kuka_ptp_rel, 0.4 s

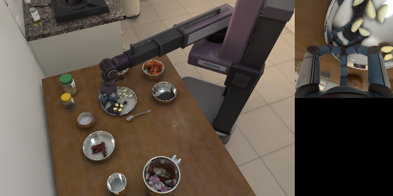R joints -58 121 137 -8 -84 -70, 467 594 769, 17 2 -98, -61 79 -9, 13, tips 0 -16 132, 13 7 132, -12 7 132. Torso joints 531. Camera -46 1189 1756, 26 -55 -80, -91 -41 -1

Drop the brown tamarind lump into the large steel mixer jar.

PTP_REL {A1 -0.32, A2 -1.4, A3 -1.5, A4 -0.03, A5 -0.06, A6 0.32}
GRIP(0.0)
SET_thumb({thumb_x 0.0, thumb_y 3.0, thumb_z -1.6})
SET_index({index_x -5.5, index_y -2.6, index_z -4.1})
SET_middle({middle_x 5.5, middle_y -3.8, middle_z -3.8})
